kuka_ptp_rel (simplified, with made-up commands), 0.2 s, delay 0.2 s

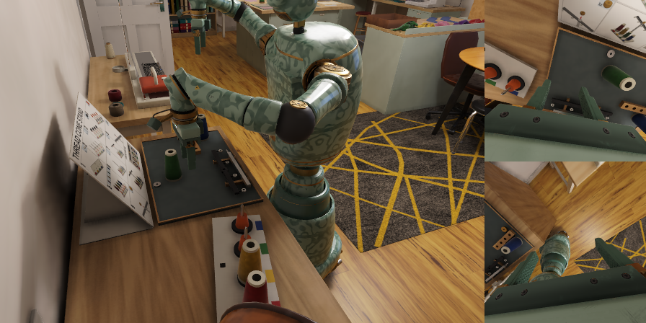R joints 164 76 -126 117 -118 138 -172, 360 -384 295, 0 0 -100, -34 -94 0, 110. L joints 103 52 -86 98 133 -120 95, 513 288 166, 0 1 -100, 14 -99 -1, 55. Torso joints 285. Base. Camera 581 1083 666, -23 -81 -54, -96 26 1

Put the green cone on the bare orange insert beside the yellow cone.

L: PTP_REL {A1 0.07, A2 -7.24, A3 -0.85, A4 -4.06, A5 -0.84, A6 1.42, A7 2.37}
